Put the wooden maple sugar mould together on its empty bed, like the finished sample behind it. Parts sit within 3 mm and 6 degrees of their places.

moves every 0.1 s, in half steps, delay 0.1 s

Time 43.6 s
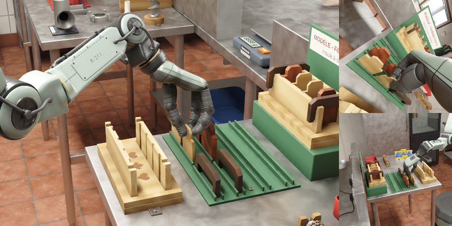C527 R509656534511594468595500532003t519543649i527564651m505565650r484565645e427609468

Ri499490496m500497498
Ri499488496m500495498r500497500
R500498500
R500484500
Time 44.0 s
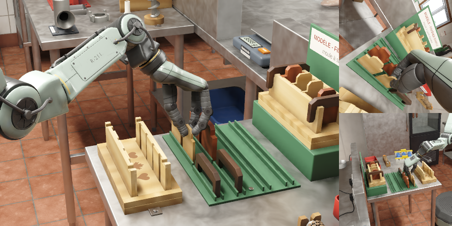C527 R509656534511594468595500532001t519545649i527565651m505566650r484559645e427609468

R500466500
R498442499
R495426496500494500500
R486428489500478500500
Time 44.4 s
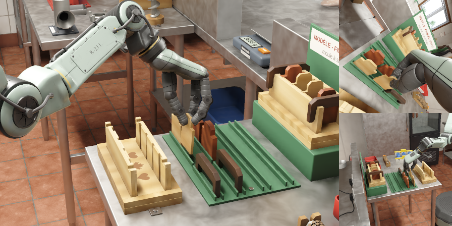C527 R509646534512594468594499533001t520545649i527564651m505566650r484558645e427609469

R476440479500464500500
R470452471500454500500
R462468465500442500500
R457480461499432502500
